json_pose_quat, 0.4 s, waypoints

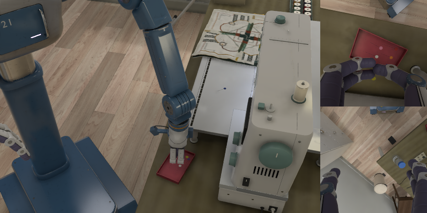R 669 -225 486, 3 0 -100, 0 100 0, 126, tips 0 -75 146, 12 74 147, -12 74 147. L 572 269 60, 0 1 -100, -74 67 1, 0, tips 0 8 129, 12 -5 130, -12 -5 131. Camera 1175 -189 1006, -60 40 -69, 57 82 -2
{"right": {"position": [0.669, -0.225, 0.486], "rotation": [0.017, 0.000, 1.000, -0.002], "gripper": 0.126, "thumb": [0.000, -0.075, 0.146], "index": [0.012, 0.074, 0.147], "middle": [-0.012, 0.074, 0.147]}, "left": {"position": [0.572, 0.269, 0.060], "rotation": [0.000, -0.403, 0.915, 0.004], "gripper": 0.000, "thumb": [0.000, 0.008, 0.129], "index": [0.012, -0.005, 0.130], "middle": [-0.012, -0.005, 0.131]}}

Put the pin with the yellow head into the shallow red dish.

{"right": {"position": [0.668, -0.225, 0.485], "rotation": [0.016, 0.000, 1.000, 0.000]}, "left": {"position": [0.572, 0.269, 0.040], "rotation": [0.003, -0.374, 0.928, 0.000], "thumb": [0.000, 0.005, 0.128], "index": [0.012, -0.003, 0.129], "middle": [-0.012, -0.003, 0.129]}}
